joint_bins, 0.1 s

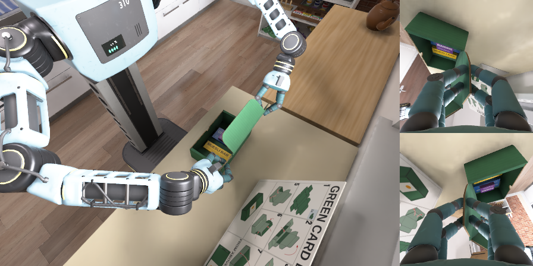R joints 68 41 -77 78 112 -59 -138, 554 -89 890, 5 68 -73, -95 25 17, 0, tips 18 -7 131, 19 6 130, -19 10 129, -19 -4 128. L joints 86 53 -105 81 134 -52 -150, 547 178 889, 9 -67 -74, 93 32 -17, 0, tips 19 10 130, 19 -5 130, -19 -11 130, -19 4 130. Torso joints 680. Base. Camera 660 -281 1443, -36 39 -85, 78 62 -5

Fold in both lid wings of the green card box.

128 132 126 137 123 135 138 0 128 128 128 128 128 128 128 128 128 128 128 128 130 132 125 137 123 137 137 1 128 128 128 128 128 128 128 128 128 128 128 128 128 128 128 128
